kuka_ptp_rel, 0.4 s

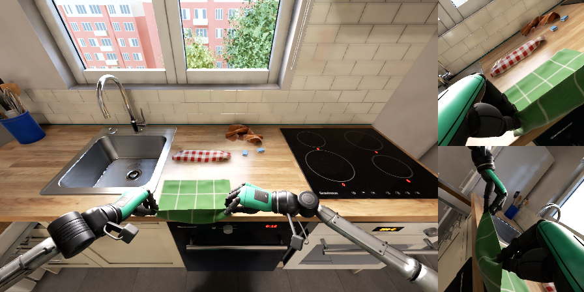R joints 11 49 -40 110 115 -35 -78, 367 -33 248, 16 59 -79, 20 76 61, 0, tips 16 47 124, 28 51 126, 4 49 127, -13 47 122, -27 49 110. L joints -30 58 -2 136 21 -39 43, 365 206 248, 22 -21 -95, -95 17 -25, 0, tips 13 -40 126, 20 -51 126, 3 -50 126, -12 -47 122, -28 -49 110. Torso joints 423. Base. Head 0 39. Camera 90 0 733, 77 0 -63, 0 -100 0

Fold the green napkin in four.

R: PTP_REL {A1 0.22, A2 -0.21, A3 -0.06, A4 -0.36, A5 0.02, A6 -0.19, A7 0.02}
L: PTP_REL {A1 0.61, A2 0.04, A3 -0.43, A4 -0.29, A5 0.20, A6 -0.09, A7 -0.06}
